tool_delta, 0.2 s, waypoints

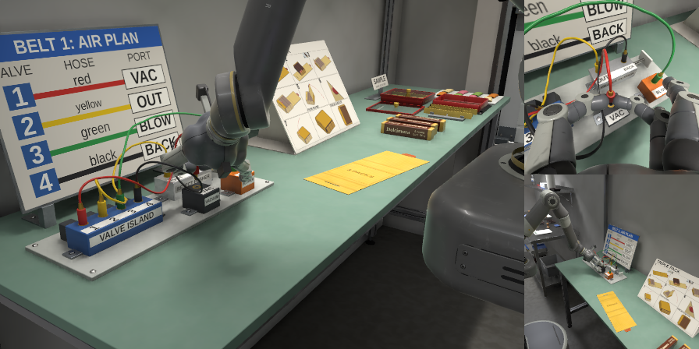R -122 316 922, -35 61 71, 90 1 44, 6, tips 0 -17 159, 30 94 176, 0 12 161, -30 94 176. Camera 406, 0 34 94, 100 -1 0

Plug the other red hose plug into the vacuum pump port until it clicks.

R493500506500500500494t500511493i500500500m500483490r500500500
